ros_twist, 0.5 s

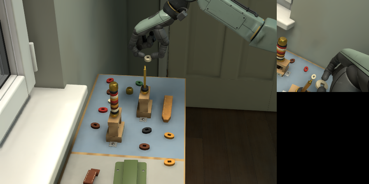R 515 89 189, -3 11 -99, 98 21 0, 8, tips 23 36 129, 24 73 131, 8 54 76, -14 52 67. Camera 33 1152 813, 37 -76 -54, -90 -43 0

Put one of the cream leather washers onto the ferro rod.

twist: {linear: {x: -0.002, y: 0.031, z: 0.000}, angular: {x: 0.03, y: 0.01, z: 0.04}}
gripper: {position: 0.000}
thumb: {thumb_x: 0.000, thumb_y: 0.000, thumb_z: 0.000}
index: {index_x: 0.000, index_y: 0.000, index_z: 0.000}
middle: {middle_x: 0.000, middle_y: 0.000, middle_z: 0.000}
ring: {ring_x: 0.000, ring_y: 0.000, ring_z: 0.000}
